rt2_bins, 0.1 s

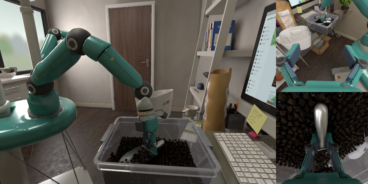R 371 -650 66, -3 -25 -97, 11 -96 24, 17. L 445 38 407, -10 -96 -27, -99 13 -8, 96. Camera 73 -1009 427, 54 80 -26, 83 -56 -2

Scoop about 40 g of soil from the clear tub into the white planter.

0 129 128 136 126 139 126 255 128 128 128 128 128 128 0
